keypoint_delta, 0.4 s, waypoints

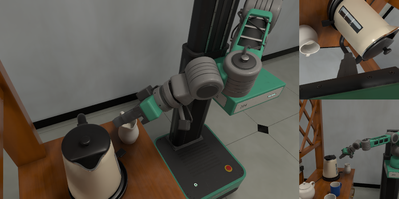R -71 454 397, -76 64 6, -34 -33 -88, 0. Camera 663, 2 68 73, 100 -3 0

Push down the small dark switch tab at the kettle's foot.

R498591494512499541508505541
